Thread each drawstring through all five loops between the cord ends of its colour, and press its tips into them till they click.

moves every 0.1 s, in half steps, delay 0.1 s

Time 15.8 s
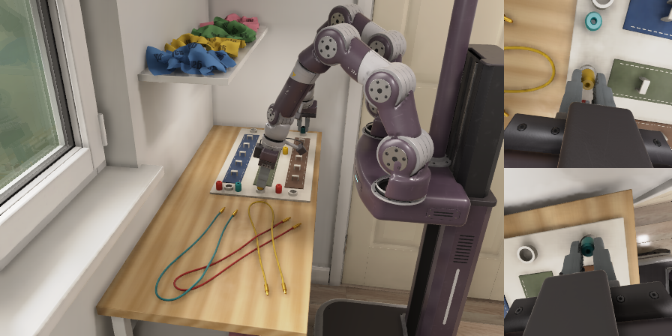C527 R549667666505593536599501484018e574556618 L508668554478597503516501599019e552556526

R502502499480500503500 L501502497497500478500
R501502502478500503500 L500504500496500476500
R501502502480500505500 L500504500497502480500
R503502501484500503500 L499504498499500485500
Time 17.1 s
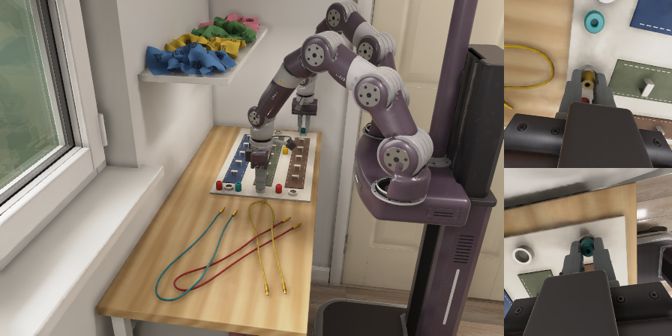C527 R550669667502599515599501484022e573555628 L507671554500600499516501599030e544560528

R501498497
R501494496 L501492497
R501474496 L499468498
R496452489502500499507 L491446499501496504506
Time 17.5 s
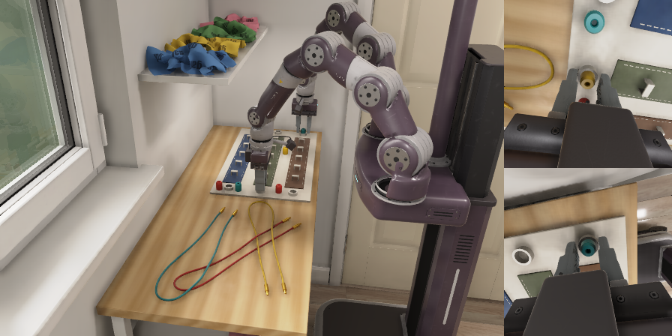C527 R550669667502599515599501484030e573555627 L507670554500600499516501599029e545560527

R485450461504500501500 L456454500500476513500
R471462432508500499500 L418474500501458521500
R461480416508500497500e483480444 L420492500500464519500
R457496411508500497500e476490449 L439498502500480513500
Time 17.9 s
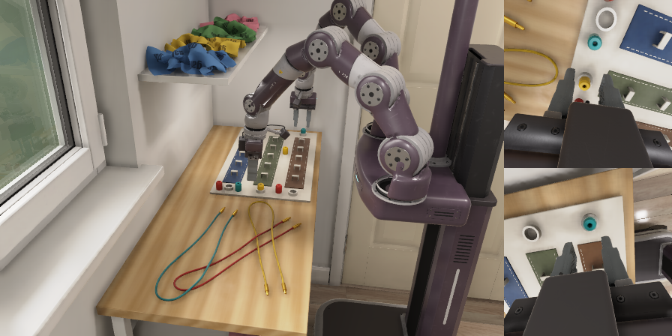C527 R546660659502598518599501484037e575548618 L498662554492600499500501600035e545558525

R459504410506500498500e473496450 L469500502500492506500
R461504410506500500500e473500452 L493500498501498504500
R460502408504500501500 L501498497
R461504410502500499500
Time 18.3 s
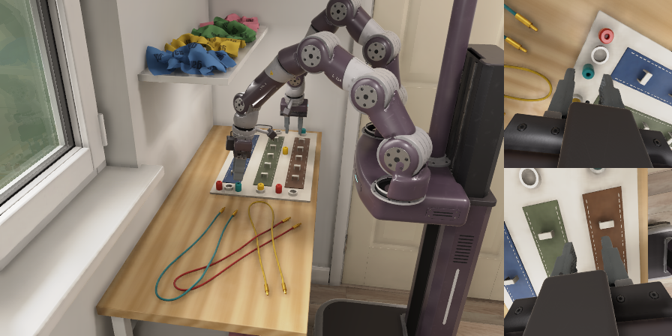C527 R537660639503597525599501484037e569547606 L489662555486599498490501600035e542560526

R469502428502500499500
R480500452
R490500476
hold
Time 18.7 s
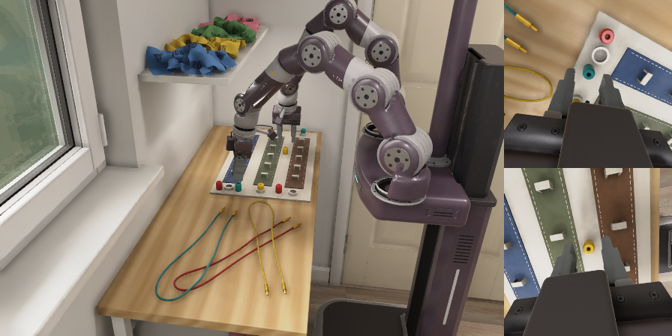C527 R530660624504596527599501484037e566547598 L489662554486599498490500600035e542560526

R501498497
L502498499
hold
hold
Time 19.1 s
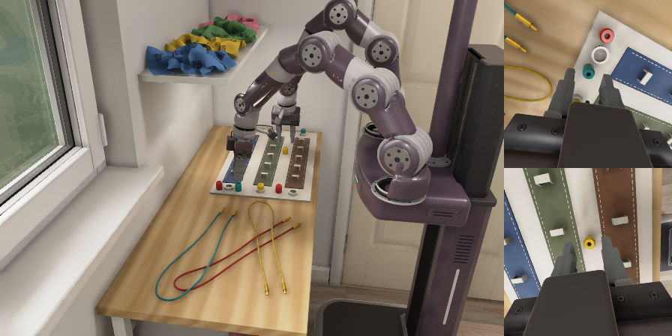C527 R530660623504596526599501484037e565547598 L489662555486599498490500600035e542560526

R501518496500500500496 L503516501500498500496
R502536493 L505534503499498498500
R501538496 L503540503
R501532496501500502495 L503534501502500499495
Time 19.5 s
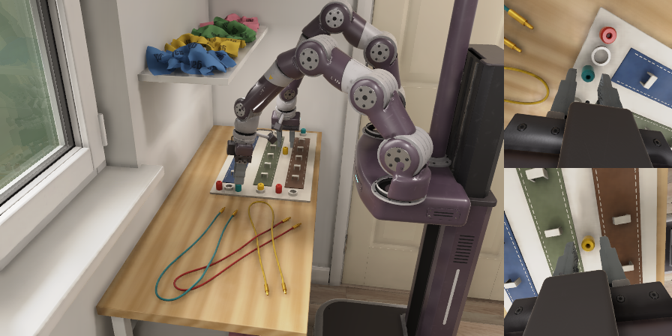C527 R530665622504596526599500484033e563550598 L490667555487599498489501599031e541562527

R503520497 L502520499
R504506499 L501506497
R502500499
hold
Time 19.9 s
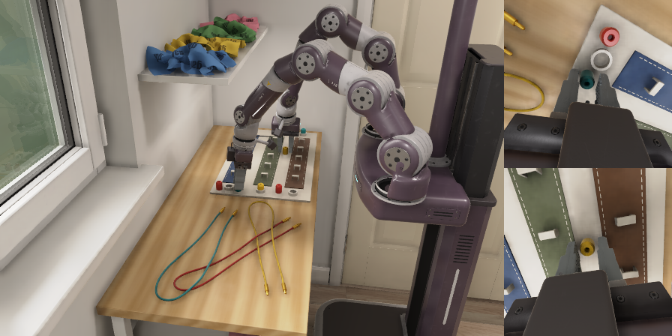C527 R530669622503596526599501484028e560553599 L490671555487599498489500599026e539565528

hold
R501498497500500500473 L502498499500500500473
hold
hold
R502498499
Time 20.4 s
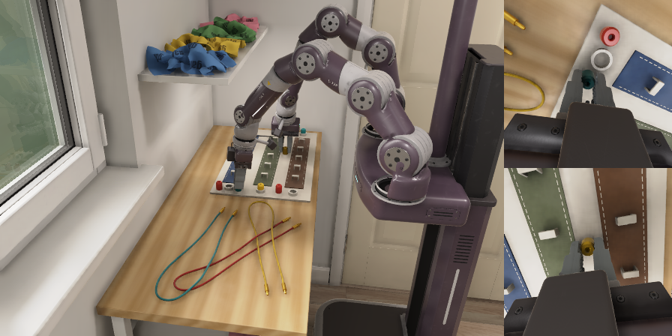C527 R529669622503596526599501484018e560553598 L490671555487599498489500599018e539565528

R502494499 L501494497
R501472502 L506470498
R499452511 L518446496
R501450540506500498500 L554444490499500492500
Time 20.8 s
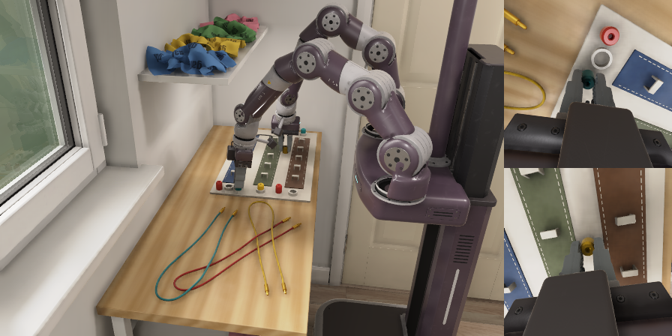C527 R529667622503596526599501484018e561552598 L490668555487599498489500599018e540564528

R497458573512500498500 L588460487501500483500
R493476591514500497500 L605482486502500480500
R491492598516500497500 L611500486502500480500
R492502600516500497500 L613512485502500480500
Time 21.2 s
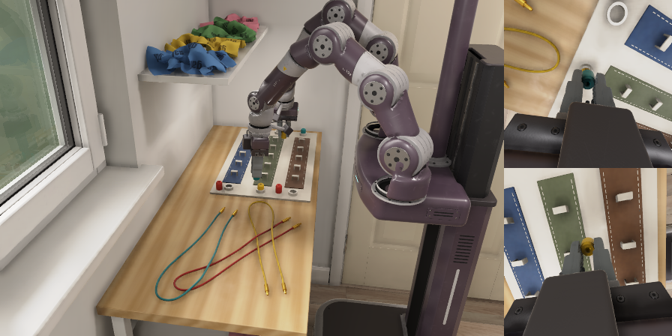C527 R528658636504595532599501484018e565549603 L507660553496600499489500599018e550554524

R492506600516500499500 L608520482500500481500
R493512597516500499500 L584524486499500485500
R493516591515500499500 L552524491501500491500
R494520570510500499500 L526516495
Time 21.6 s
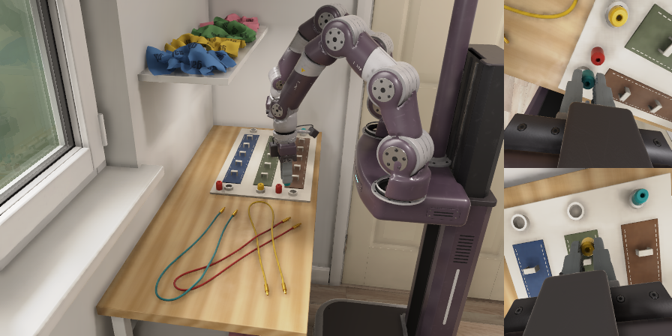C527 R526660659506591541599501483018e561555612 L528663551507600500489501599018e556550524

R498522543508500499500 L509506497
R500512519
hold
hold
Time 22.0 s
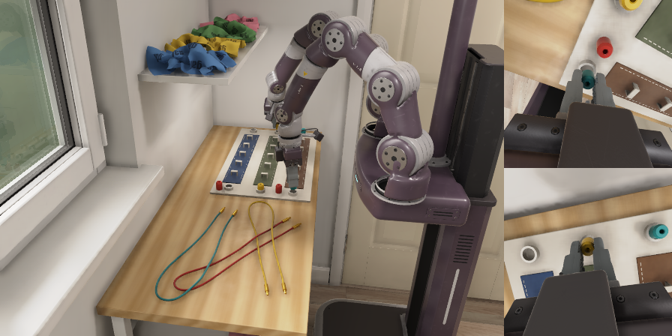C527 R525664670507588546599501483018e558561618 L531666550509600500489501599018e556551524

R501500497
hold
hold
hold
